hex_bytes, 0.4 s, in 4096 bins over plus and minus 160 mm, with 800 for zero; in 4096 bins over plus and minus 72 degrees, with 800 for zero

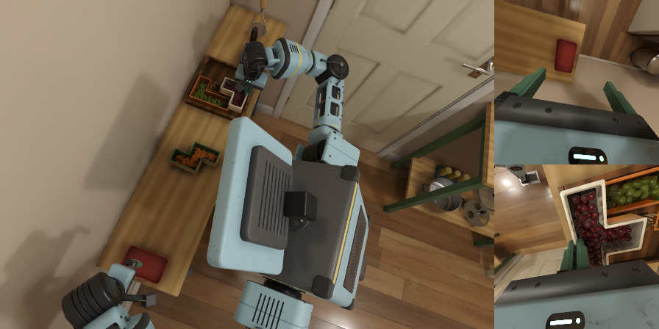R 117 968 631, 0 100 0, -94 0 34, 4. L -207 789 -64, 0 100 0, -34 0 -94, 110. Base. Camera 1063, 11 94 32, 99 -12 0

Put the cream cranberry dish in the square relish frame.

7F97FE87C800800800FFF800800800800800800000800800800
